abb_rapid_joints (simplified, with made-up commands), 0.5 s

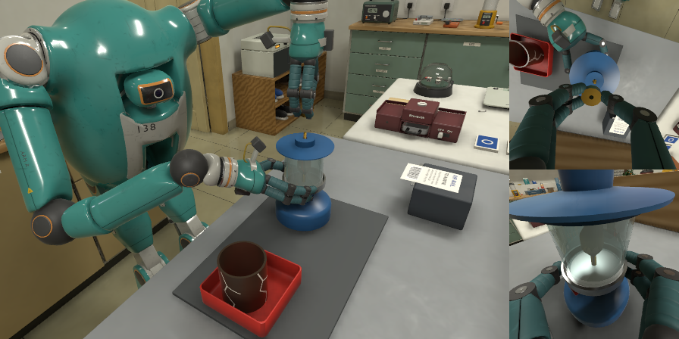R joints 41 21 -27 107 -136 45 -100, 538 59 102, 53 78 -33, 82 -57 -1, 82, tips 0 -52 145, 12 51 146, -12 45 147. L joints 116 43 -73 74 -77 99 166, 545 67 268, 1 -1 -100, -32 95 -1, 20, tips 0 17 145, 12 -19 146, -12 -21 147. Torso joints 449. Base. Camera 867 -438 500, -58 63 -53, 76 65 -5
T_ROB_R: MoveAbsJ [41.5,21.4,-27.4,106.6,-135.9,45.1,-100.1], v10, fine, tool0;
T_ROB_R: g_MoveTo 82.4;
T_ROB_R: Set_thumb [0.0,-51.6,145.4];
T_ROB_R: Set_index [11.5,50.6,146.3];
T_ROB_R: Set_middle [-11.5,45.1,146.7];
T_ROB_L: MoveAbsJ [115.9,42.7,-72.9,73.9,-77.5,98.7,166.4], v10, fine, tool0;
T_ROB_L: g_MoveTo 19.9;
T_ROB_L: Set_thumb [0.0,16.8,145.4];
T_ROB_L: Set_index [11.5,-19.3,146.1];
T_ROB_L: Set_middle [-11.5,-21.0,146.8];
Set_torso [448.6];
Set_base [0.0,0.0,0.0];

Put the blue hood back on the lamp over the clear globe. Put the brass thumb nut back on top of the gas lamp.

T_ROB_R: MoveAbsJ [41.4,21.4,-27.4,106.8,-136.4,45.2,-100.2], v10, fine, tool0;
T_ROB_R: g_MoveTo 67.9;
T_ROB_R: Set_thumb [0.0,-37.3,145.1];
T_ROB_R: Set_index [11.5,34.3,145.4];
T_ROB_R: Set_middle [-11.5,36.6,145.9];
T_ROB_L: MoveAbsJ [112.3,43.8,-74.0,78.1,-79.3,95.2,167.9], v80, fine, tool0;
T_ROB_L: g_MoveTo 4.9;
T_ROB_L: Set_thumb [0.0,3.2,140.2];
T_ROB_L: Set_index [11.5,-9.6,143.2];
T_ROB_L: Set_middle [-11.5,-9.2,143.6];
Set_base [0.0,0.2,0.0];
